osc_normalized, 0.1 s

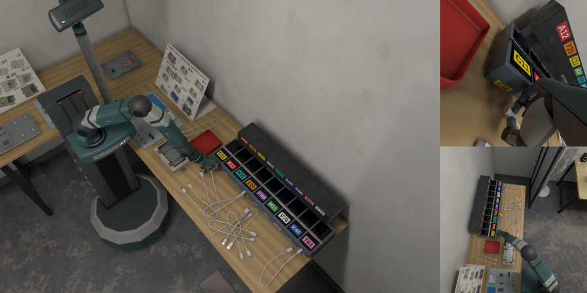R 477 418 14, 23 -11 -97, 44 90 0, 2, tips 18 34 106, 19 58 108, 7 44 64. Base. Camera 1323 -139 1703, -46 34 -82, 63 78 -3

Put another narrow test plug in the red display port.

[0.017, -0.002, 0.023, 0.010, 0.018, -0.041, 1.00, 0.000, 0.000, 0.000, 0.000, 0.000, 0.000, 0.000, 0.000, 0.000, 0.000, 0.000, 0.000]
